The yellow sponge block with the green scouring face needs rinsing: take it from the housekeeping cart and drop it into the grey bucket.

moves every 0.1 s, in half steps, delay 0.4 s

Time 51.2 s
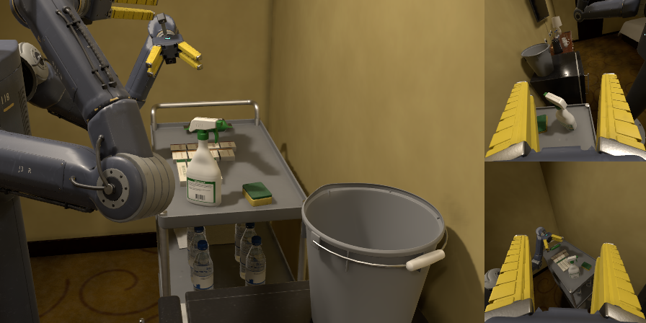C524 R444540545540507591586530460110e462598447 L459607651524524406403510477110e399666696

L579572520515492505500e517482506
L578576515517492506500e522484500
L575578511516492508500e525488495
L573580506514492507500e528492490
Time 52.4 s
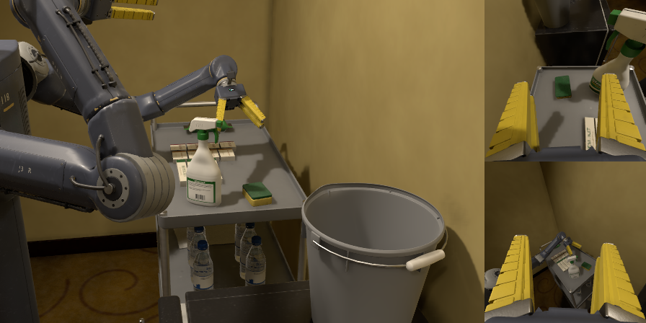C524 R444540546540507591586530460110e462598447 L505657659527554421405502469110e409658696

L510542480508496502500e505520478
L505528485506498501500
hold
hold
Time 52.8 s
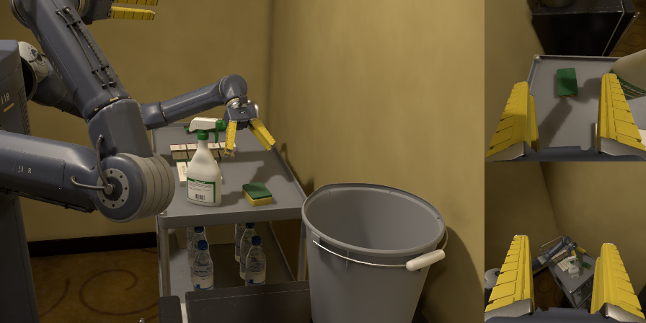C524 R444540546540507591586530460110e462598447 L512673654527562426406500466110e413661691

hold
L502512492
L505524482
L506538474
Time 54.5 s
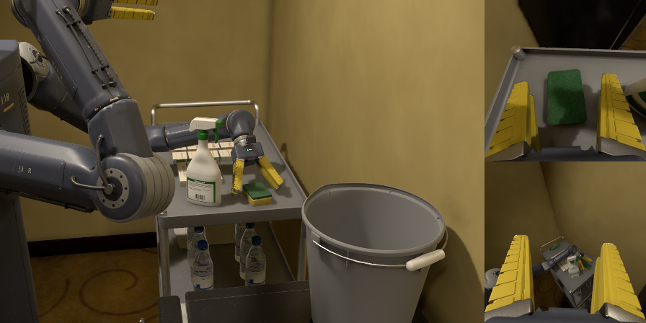C524 R444540546540507591586530460110e462598447 L517697638526564428406499466110e417672677

L500500500500500500460
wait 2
L500500500500500500460
L500500500500500500460
L500500500500500500464
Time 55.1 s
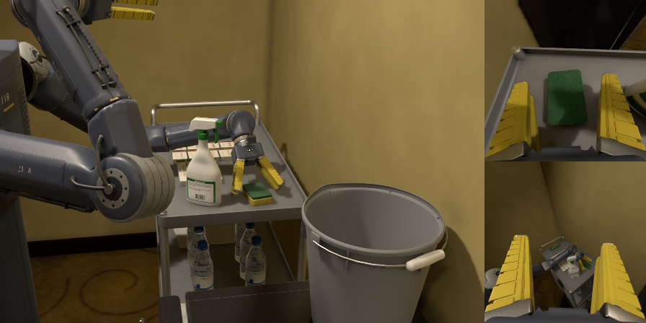C524 R444540546540507591586530460110e462598447 L517697638526564428406499465108e417672677

hold
hold
hold
hold
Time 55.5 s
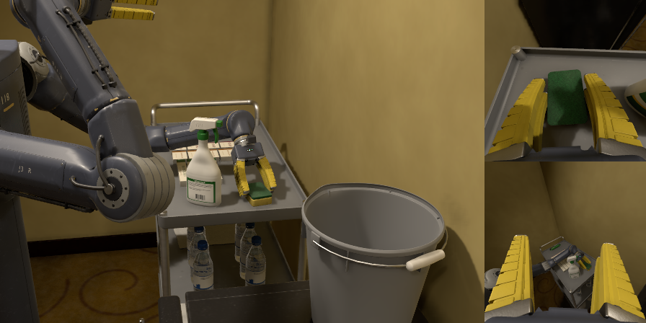C524 R444540546540507591586530460110e462598447 L517697638526564428406499465059e417672677

L500492500500500500496
L500478500
L500462500
L500446500
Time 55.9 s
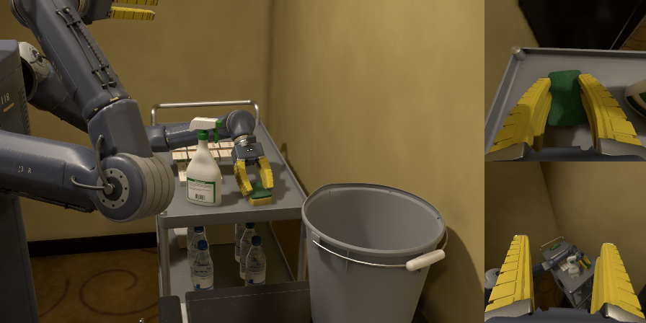C524 R444540546540507591586530460110e462598447 L517697638526564428406499465046e417672677

L499432502e509480513
L500422500e513478514
L500426500e513476514
L500438500e512476513
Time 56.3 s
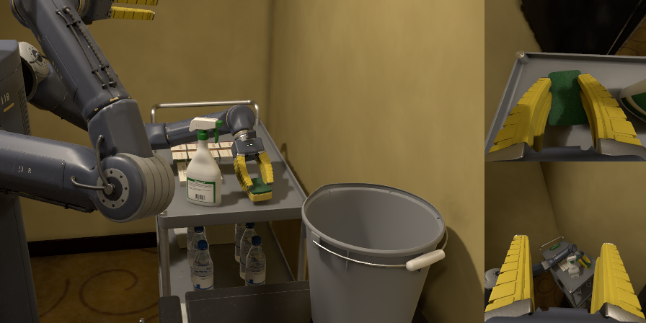C524 R444540546540507591586530460110e462598447 L517692638526564428406499465045e417671678

L500456500e509484509
hold
hold
hold
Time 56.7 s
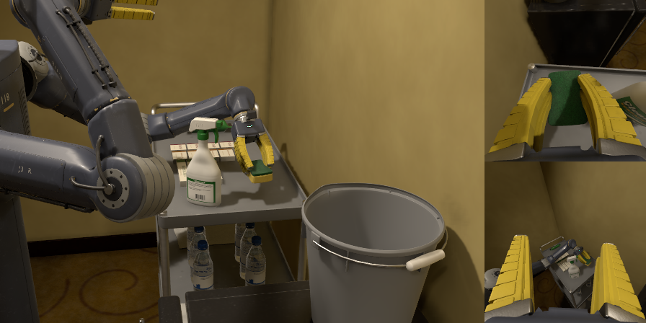C524 R444540545540507591586530460110e462598447 L517676638526564428406500465045e419666681

L500500500
L500496500
L501480494500498500500
L504462488500496500500
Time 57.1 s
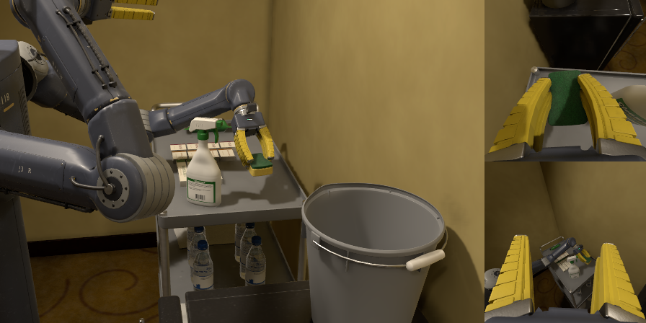C524 R444540546540507591586530460110e462598447 L517672638526564428406500465045e421664682

L506442480500494500500
L507430477498494499500
L510412471499492497500e530478490
L510402467498492499500e539472486
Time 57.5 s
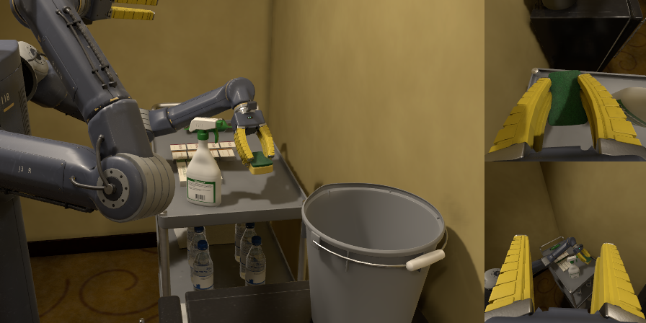C524 R444540546540507591586530460110e462598447 L517670637527564428407500465045e421664682

L512394463498492499500e543466486
L512394463498490499500e545460487
L514394460498490499500e547456483
L513396457498490499500e548452480
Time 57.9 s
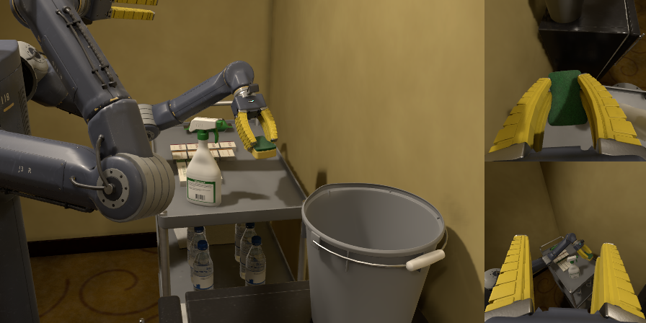C524 R444540546540507591586530460110e462598447 L519653632531564430409500460045e425660682

L513396457499490497500e549448478
L514396455499490497500e549446474
L515398454498490499500e551442470
L516400452498490499500
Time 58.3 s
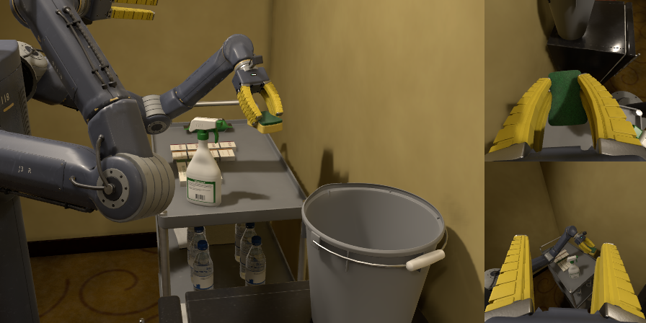C524 R444540546540507591586530460110e462598447 L522631624536563431412500453045e435651678

L516400447498490499500e542426479
L517402444497488496500e541422476
L518408438497488496500e540422471
L521414432498490499500e538422465
